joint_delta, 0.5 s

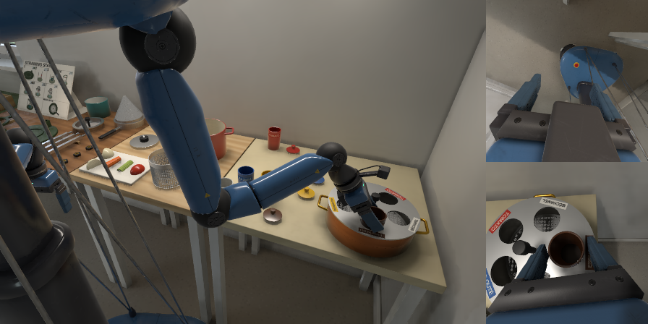R joints 68 4 106 -20 -75 -150, 198 -704 104, -10 -63 -77, -99 16 -1, 73. L joints 12 -32 138 0 -106 -12, 231 248 63, 0 0 -100, 0 -100 0, 94. Torso joints 677. Base. Camera -376 -369 627, 85 4 -53, 5 -100 1

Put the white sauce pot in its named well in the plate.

R476518571499413480500 L501500500500500499500 B500500500
